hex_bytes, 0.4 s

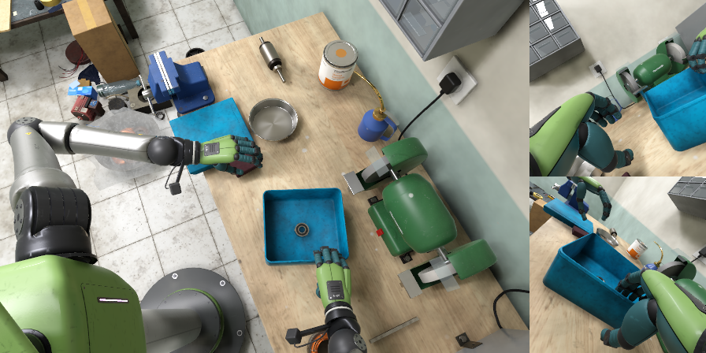R 133 880 87, -2 94 34, -5 -34 94, 62, tips 15 9 124, 21 86 126, 4 86 125, -12 86 122, -28 88 109. L -47 839 348, 63 77 -3, -77 63 -11, 52, tips 15 -13 124, 21 -80 125, 4 -80 125, -12 -81 121, -28 -82 109. Camera 953, 0 93 36, 100 1 0

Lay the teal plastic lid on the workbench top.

7A07448318008007FF58E8008008008008008008008008008008008008008008009585798A66337F5859755800800800800800800800800800800800800800800800
